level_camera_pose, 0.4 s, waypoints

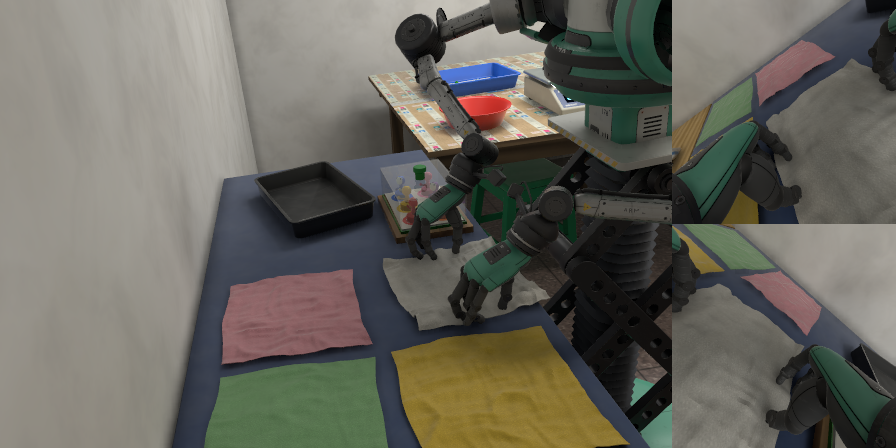R 144 593 1024, 0 100 -6, -97 -2 -25, 47, tips 15 10 125, 21 60 126, 4 83 125, -12 58 122, -28 61 109. L 187 593 820, -3 100 8, 99 2 16, 45, tips 14 -11 124, 21 -59 126, 4 -82 125, -12 -60 122, -28 -90 109. Base. Camera 608, -5 44 90, 99 11 0
R536648506500600494403498475047t500500500i500500500m500500500r500500500l500500500 L547648455497600508599502516045t500500500i500500500m500500500r500500500l500500500 B500500500

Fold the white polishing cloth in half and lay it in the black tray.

R536649506500600494403498475044t501499500i500491500r500490499l500492500 L547649455497600508599502516040t500499500i500510500r500510500
